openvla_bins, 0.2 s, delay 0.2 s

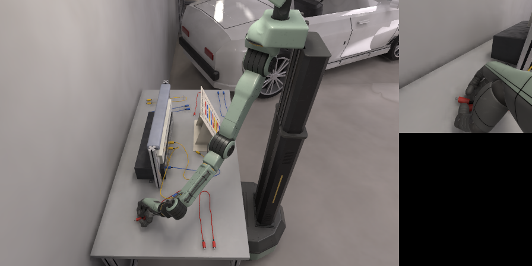R -287 414 1240, -55 75 35, -41 -62 67, 11, tips 23 35 128, 23 79 131, 8 52 89, -14 49 80. Base. Camera 1977, -1 -73 -68

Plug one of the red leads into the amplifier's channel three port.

128 129 129 128 128 128 22 127 130 129 128 125 128 128 128 128 128 128 128 128 128 128
